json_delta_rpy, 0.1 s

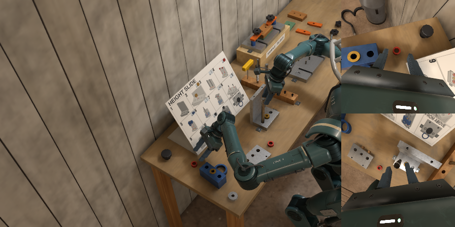R 424 26 181, 24 21 -95, 65 -76 0, 36. L 554 372 65, 34 59 -73, 86 -51 0, 52. Base. Camera -235 1193 1531, 52 -46 -72, -77 -62 -15

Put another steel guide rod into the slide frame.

{"right": {"position": {"x": 4.3, "y": -15.0, "z": 8.4}, "rotation": {"roll": 0.1, "pitch": -0.1, "yaw": -1.9}, "grip": 0.38}}
